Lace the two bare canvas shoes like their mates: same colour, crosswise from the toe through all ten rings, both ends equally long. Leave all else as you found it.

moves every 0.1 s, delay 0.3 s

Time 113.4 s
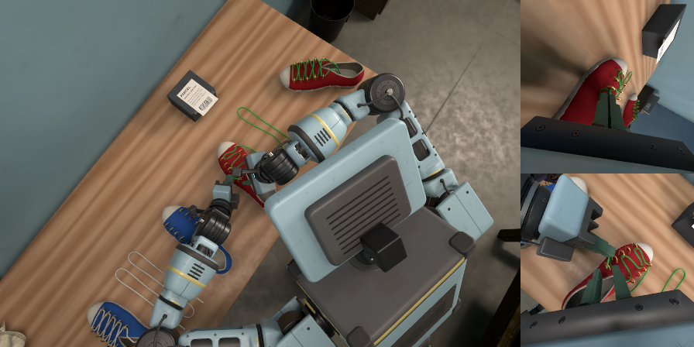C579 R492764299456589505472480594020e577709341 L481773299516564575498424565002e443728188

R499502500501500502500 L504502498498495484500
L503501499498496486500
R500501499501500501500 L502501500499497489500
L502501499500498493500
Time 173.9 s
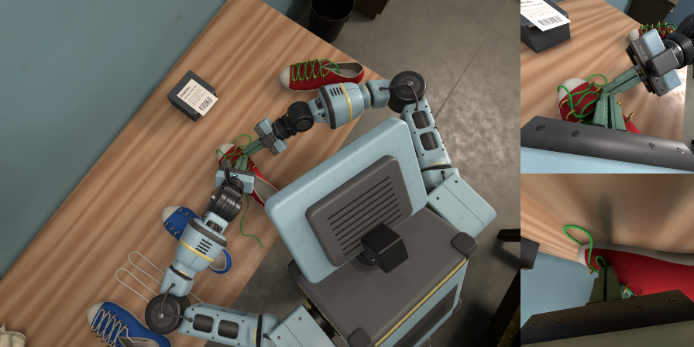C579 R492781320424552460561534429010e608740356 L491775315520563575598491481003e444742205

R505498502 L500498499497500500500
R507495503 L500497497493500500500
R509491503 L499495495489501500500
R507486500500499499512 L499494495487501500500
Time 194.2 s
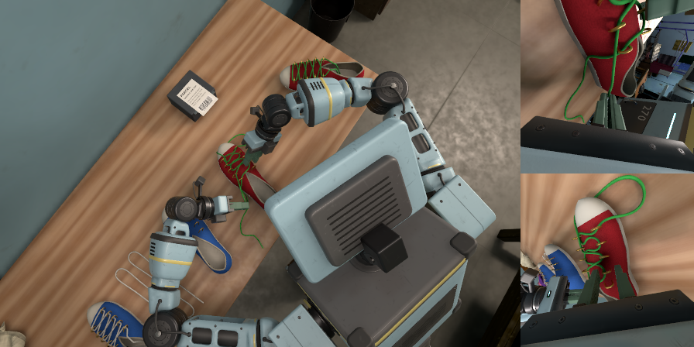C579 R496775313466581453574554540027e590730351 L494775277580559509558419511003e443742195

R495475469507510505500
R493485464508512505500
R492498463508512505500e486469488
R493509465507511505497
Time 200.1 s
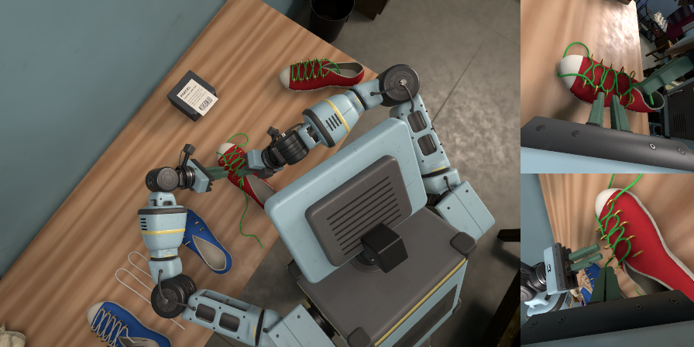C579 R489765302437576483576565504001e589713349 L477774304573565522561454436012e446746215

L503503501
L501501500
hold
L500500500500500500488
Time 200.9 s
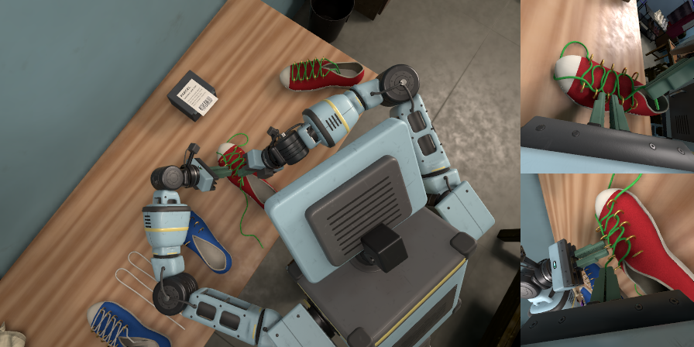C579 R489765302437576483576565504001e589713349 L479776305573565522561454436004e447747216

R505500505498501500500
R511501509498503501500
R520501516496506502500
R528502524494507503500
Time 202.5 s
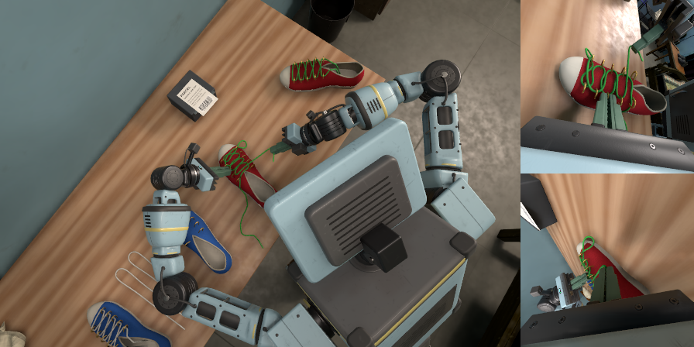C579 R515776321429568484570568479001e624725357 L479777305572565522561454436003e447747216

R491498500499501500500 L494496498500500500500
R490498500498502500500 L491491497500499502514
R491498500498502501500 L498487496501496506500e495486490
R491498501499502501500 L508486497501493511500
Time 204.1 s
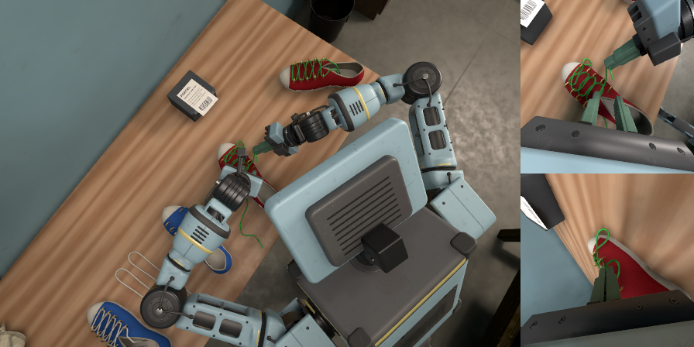C579 R500774321425564484565569469001e612727357 L495761302516589542593501462026e445724214

hold
R499500500
hold
hold
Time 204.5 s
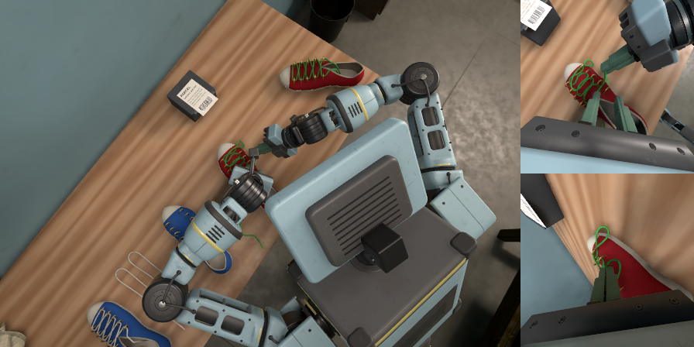C579 R499774320425564484565569469001e610727357 L499761302504590544594511469026e447720218

hold
R500501499502502499500 L500501500500500500494
R500501498504503498500
R499500496505503498500 L500501500501500500500
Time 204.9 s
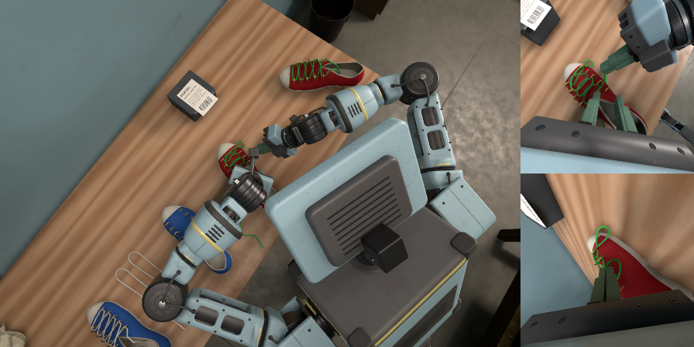C579 R499774320425564484565569469001e610727357 L499761302505590544594511469026e447720219

R499500494505503499500 L500502500503499500500
R500501492 L500502500504499500500
R500502492499501500500 L500502500504500500500
R500502493494501500500 L500503501505499500500
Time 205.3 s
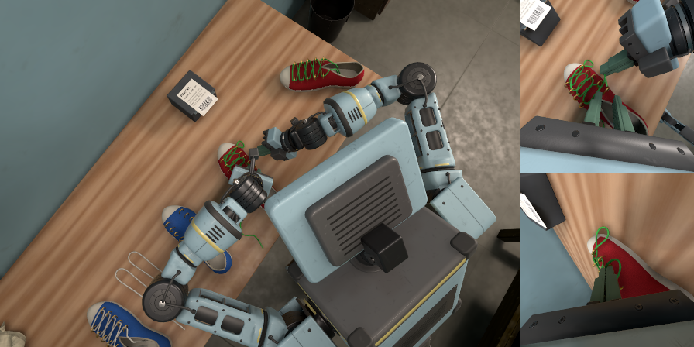C579 R499774319426567491566569471001e608727356 L499761302504589545594511469020e447720218

R500502495489502500500 L500504501505499499500
R501502497485503500500 L500503500505499499500
R501502497483503501500e507507501 L500502500505499499500
R501502496483503501500 L501502500504500500500
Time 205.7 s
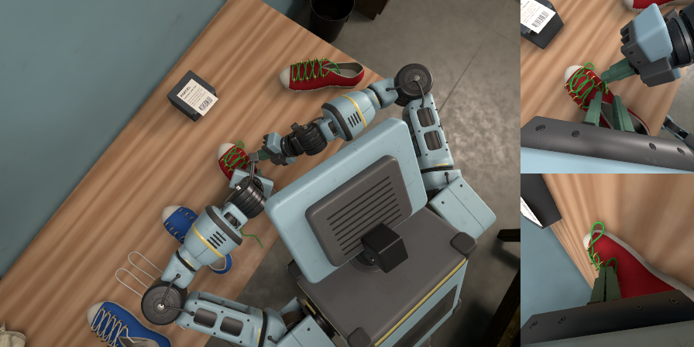C579 R499775316426566491565569468001e606728356 L499762303504586551595513471020e446722216

R501503496483503500500 L500502501504500500500
R500503496483503500500 L500502501503499499500
R500502496483503501500 L500502500502499499500
R501502497485503501500 L500502500502500500500
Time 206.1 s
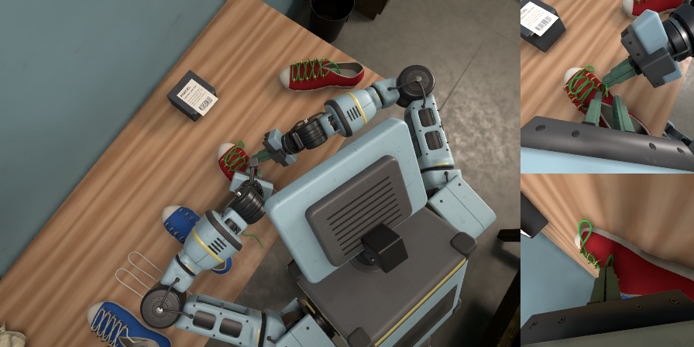C579 R499776314425562477562557447001e609732357 L499764303504582557595514473020e445725214

R501502498488502500500 L500501500502500500500
R500501498492501500500
R500501498496501500500 L500500500501500500500
R500501499498501500500
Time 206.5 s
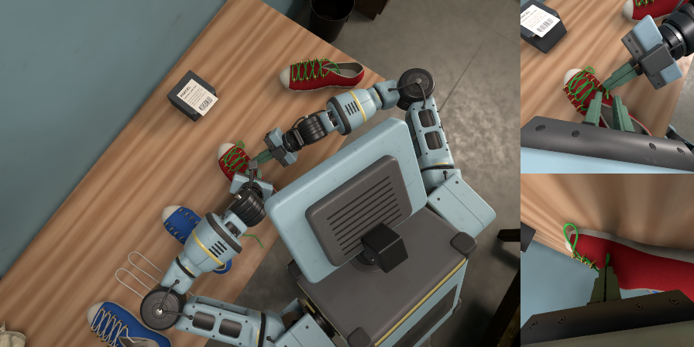C579 R499777312423554467559543432001e612737357 L499765303504580560596514474020e445726212

hold
hold
hold
hold
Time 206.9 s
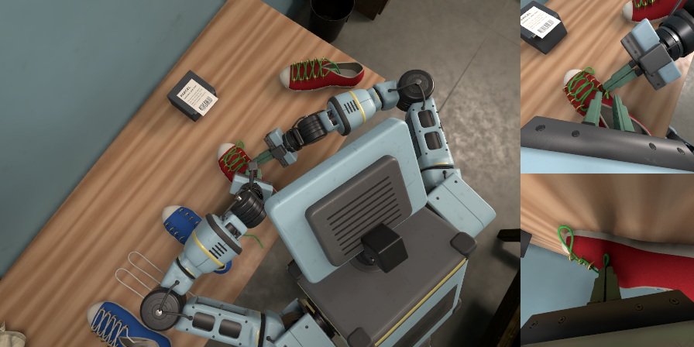C579 R499777311422552465558538428001e613739357 L499764303505579561596514474020e445727212

L500502501502499501491
L500503501505497502500
L501505502510496502500
L501507502513495503500
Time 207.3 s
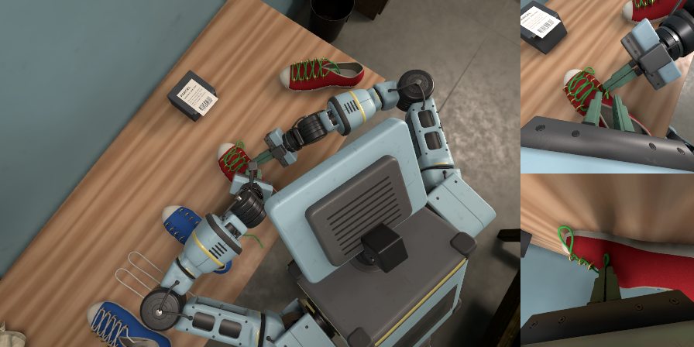C579 R499777311422552465558538428001e613739357 L499765303504579562596515475020e445727212

L501506502512495503500
L501504502511495503500e500512500
L501504503508497502500
L501505504504499501500
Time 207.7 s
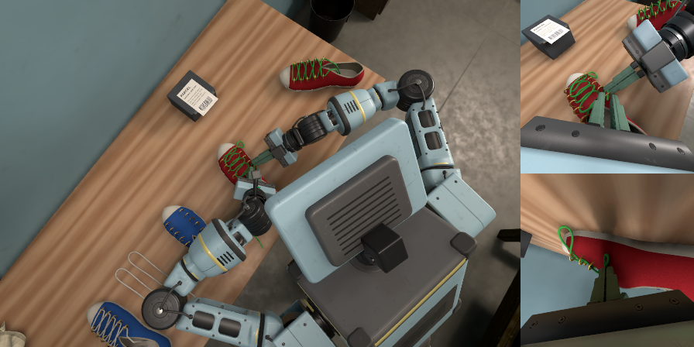C579 R499777311422552465558538428001e613739357 L499767304497568573596522484011e444732211

L500504504
L499503504
L500502503
L500501501
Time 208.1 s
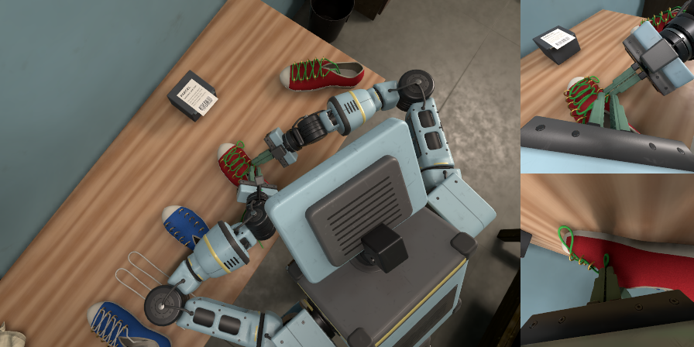C579 R499777311422552465558538428001e613739357 L499769305493561579596525490011e445736211

hold
L500500500500500500489
hold
hold
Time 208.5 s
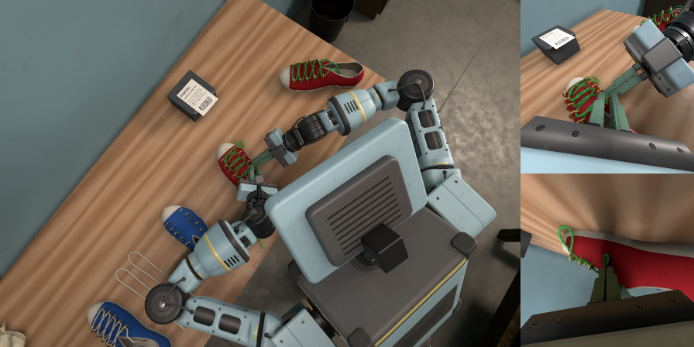C579 R499777311422552465558538428001e613739357 L499770306493561579596525490011e445737212

hold
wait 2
R500500500500500500510
R500500500500500500507
hold
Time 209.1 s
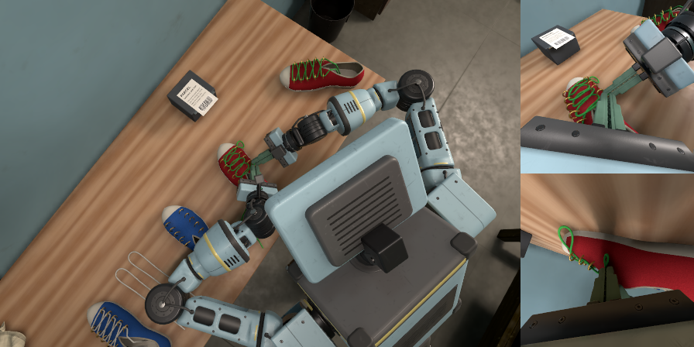C579 R499777311422552465558538428001e613739357 L499770306493561579596525490002e445737212

hold
R503498501 L500499499499499500500
R507496503 L501499499498498501500
R509493504500498500500 L502498497496496503500
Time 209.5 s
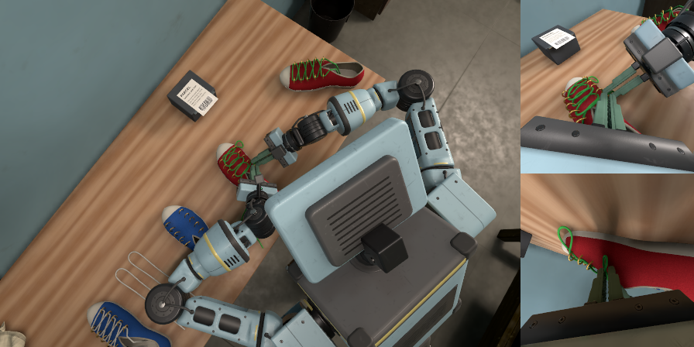C579 R499777311422552465558538428006e613739357 L499770306493561579596525490003e445737212

R509491503499496500500e510491502 L502496495494493504500
R506490501498493500512e505495501 L502495495492491505500
R502490497497488499500e500507500 L502495494491490506500
R500490494496485500500e493515498 L502492493493494503500
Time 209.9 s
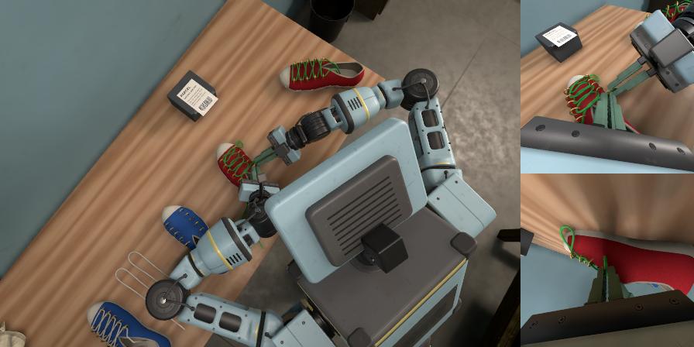C579 R502775312423552463560538429006e616738357 L499769305487564576596528493003e445735215

R499490493495484500500 L502488492494500499500
R498489493496484500500 L500487491495505495500
R499489493496485500500 L498488494496508493500
R499490493496486500500 L497490496497508493500
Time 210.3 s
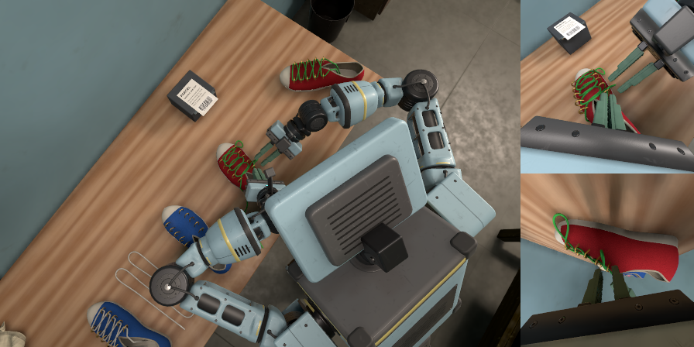C579 R503770311432550447572534440018e616740357 L501766302476571566595532500003e448729224

R499492494497488500500 L498492498497507494500
R497496495498493500500 L498494499498506495500
R496501494499497500500 L498496499499504497500
R497503495 L499498499
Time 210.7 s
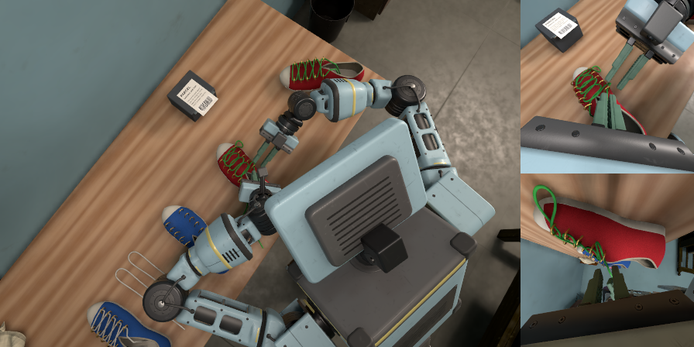C579 R503765308446546430584531456018e609745356 L500761300490577564597523488003e446727217

R498502498 L500499500
hold
R500500500
hold
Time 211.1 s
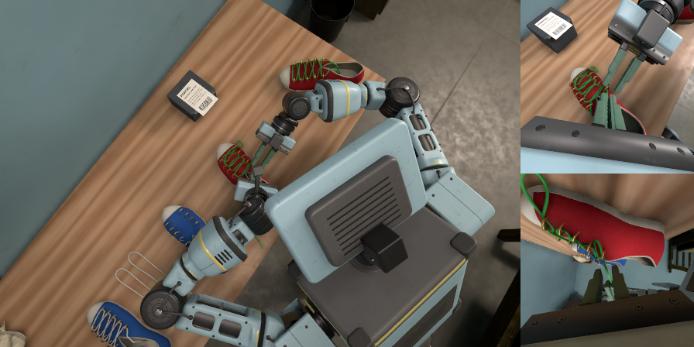C579 R502765306450546427586530459018e605747355 L499759299496578563597519483003e445727213

R499500499501499500496
R498501497501498500500
R497503496502496500500
R496504495503495500500
R496503495503495501500
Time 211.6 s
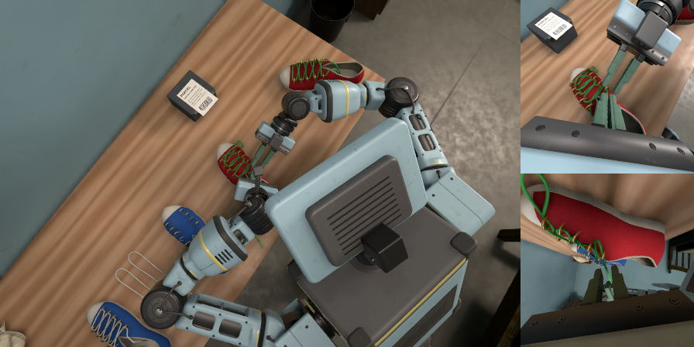C579 R501766306450546427586530460016e604747354 L499759299495578563597519483003e445726213

R497502496503496501500
R498501498
hold
hold
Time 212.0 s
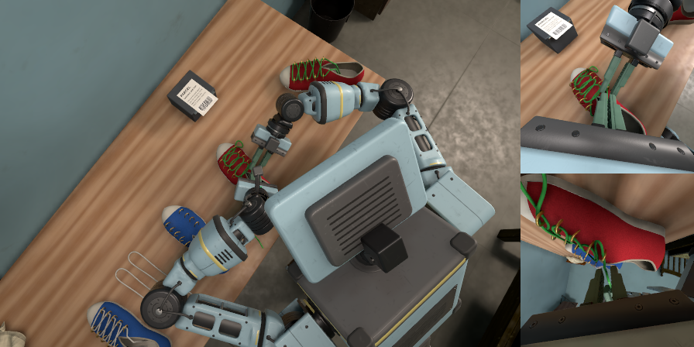C579 R500767304455549425589533468014e600747353 L499759299495578563597519483003e445726213

R500499500500500500486
hold
R500500500
hold
hold
